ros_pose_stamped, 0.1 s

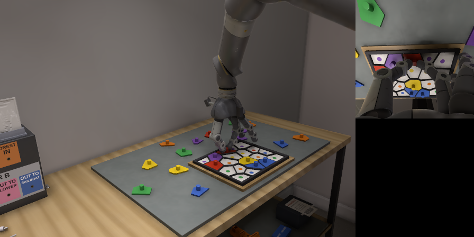R 596 -75 53, 0 0 -100, -29 -96 0, 9, tips 0 -18 176, 30 111 168, 0 15 179, -30 111 167. Base. Camera 136 787 487, 58 -75 -32, -80 -60 -4
pose: {position: {x: 0.5959, y: -0.0755, z: 0.0530}, orientation: {x: -0.989, y: 0.146, z: -0.002, w: 0.001}}
gripper: {position: 0.0091}
thumb: {thumb_x: 0.0000, thumb_y: -0.0178, thumb_z: 0.1761}
index: {index_x: 0.0303, index_y: 0.1109, index_z: 0.1676}
middle: {middle_x: 0.0000, middle_y: 0.0145, middle_z: 0.1786}
ring: {ring_x: -0.0303, ring_y: 0.1112, ring_z: 0.1672}
base: {forward: 0.0000, left: 0.0000, turn_left: 0.000}

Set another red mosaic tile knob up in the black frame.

pose: {position: {x: 0.5963, y: -0.0755, z: 0.0519}, orientation: {x: -0.989, y: 0.145, z: -0.001, w: 0.001}}
gripper: {position: 0.0114}
thumb: {thumb_x: 0.0000, thumb_y: -0.0193, thumb_z: 0.1761}
index: {index_x: 0.0303, index_y: 0.1109, index_z: 0.1677}
middle: {middle_x: 0.0000, middle_y: 0.0163, middle_z: 0.1786}
ring: {ring_x: -0.0303, ring_y: 0.1118, ring_z: 0.1665}
base: {forward: -0.0001, left: 0.0000, turn_left: 0.000}
